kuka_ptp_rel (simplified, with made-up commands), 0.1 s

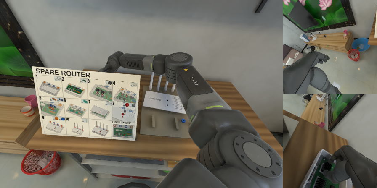R joints 94 39 -101 65 93 -41 0, 673 -248 44, 0 0 -100, 91 42 0, 10, tips 16 29 124, 16 62 125, 7 45 62, -10 43 56, -22 42 51. L joints 85 104 -33 127 99 -94 37, 298 418 326, 0 0 -100, -98 -17 0, 96, tips 15 12 123, 21 -106 124, 4 -106 125, -13 -107 122, -28 -104 102. Torso joints 222. Base. Head -39 40. Camera 112 -53 532, 52 -49 -71, -63 -77 7

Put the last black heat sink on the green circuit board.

R: PTP_REL {A1 0.04, A2 0.10, A3 -0.06, A4 0.25, A5 -0.14, A6 0.03, A7 0.21}
R: GRIP(0.0)
